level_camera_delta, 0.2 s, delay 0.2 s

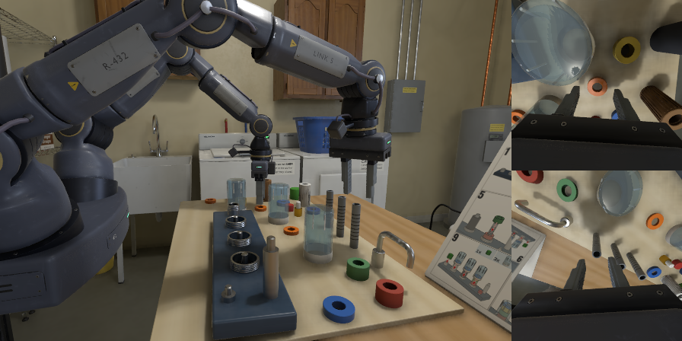R 221 140 558, 9 99 11, -75 0 66, 38. L 15 230 818, 0 100 0, 11 0 99, 57. Base. Camera 280, 0 17 99, 100 0 0

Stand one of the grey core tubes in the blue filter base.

R499506499500500500500 L500500500500500500500 B500500500
